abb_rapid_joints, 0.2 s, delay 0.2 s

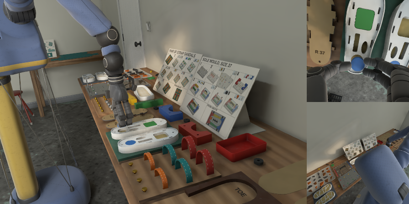R joints 4 113 -60 103 -32 12 -172, 311 -885 52, -1 0 -100, -5 -100 0, 28, tips 0 -28 159, 15 23 160, -15 23 160. Torso joints 785. Base. Camera -33 -1858 474, 43 84 -32, 87 -48 -9
MoveAbsJ [4.1,113.1,-60.5,102.6,-32.0,12.0,-171.9], vmax, fine, tool0;
g_MoveTo 28.4;
Set_thumb [0.0,-27.6,159.1];
Set_index [15.2,23.3,160.3];
Set_middle [-15.2,23.2,160.1];
Set_torso [784.6];
Set_base [0.0,0.0,0.0];

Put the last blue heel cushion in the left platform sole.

MoveAbsJ [3.9,112.1,-60.7,102.3,-31.5,10.9,-171.9], vmax, fine, tool0;
g_MoveTo 13.5;
Set_thumb [0.0,-18.0,154.7];
Set_index [15.2,15.7,157.2];
Set_middle [-15.2,15.5,157.0];
